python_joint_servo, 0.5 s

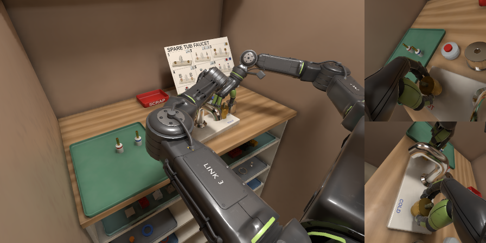R joints 96 58 -90 84 119 -71 -48, 513 -270 67, -1 -1 -100, 33 94 -1, 35, tips 16 21 124, 24 71 125, 6 72 125, -10 43 56, -22 42 51. L joints 99 -5 -93 68 67 -108 116, 535 -40 72, 0 0 -100, -67 -74 0, 35, tips 14 -21 124, 24 -72 125, 5 -70 125, -10 -43 55, -22 -42 50. Torso joints 309. Base. Camera 112 354 505, 60 -56 -57, -69 -72 -1
right.servo_j([1.673, 1.019, -1.567, 1.463, 2.084, -1.231, -0.845])
right.gripper.move(0.035)
right.move_thumb(0.016, 0.021, 0.124)
right.move_index(0.024, 0.071, 0.125)
right.move_middle(0.006, 0.072, 0.125)
right.move_ring(-0.010, 0.043, 0.056)
right.move_little(-0.022, 0.042, 0.051)
left.servo_j([1.730, -0.094, -1.623, 1.188, 1.172, -1.883, 2.019])
left.gripper.move(0.035)
left.move_thumb(0.014, -0.021, 0.124)
left.move_index(0.024, -0.072, 0.125)
left.move_middle(0.005, -0.070, 0.125)
left.move_ring(-0.010, -0.043, 0.055)
left.move_little(-0.022, -0.042, 0.050)
torso.move(0.309)
base.move(0.000, 0.000, 0.000)

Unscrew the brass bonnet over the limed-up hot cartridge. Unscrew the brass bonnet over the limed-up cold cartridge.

right.servo_j([1.651, 0.961, -1.537, 1.362, 2.144, -1.350, -1.046])
right.gripper.move(0.021)
right.move_thumb(0.016, 0.043, 0.119)
right.move_index(0.022, 0.060, 0.123)
right.move_middle(0.006, 0.061, 0.122)
right.move_ring(-0.010, 0.043, 0.055)
right.move_little(-0.021, 0.042, 0.050)
left.servo_j([1.714, -0.167, -1.612, 1.046, 1.192, -1.965, 2.117])
left.gripper.move(0.020)
left.move_thumb(0.020, -0.044, 0.118)
left.move_index(0.023, -0.060, 0.123)
left.move_middle(0.005, -0.061, 0.122)
left.move_ring(-0.011, -0.043, 0.055)
left.move_little(-0.021, -0.041, 0.051)
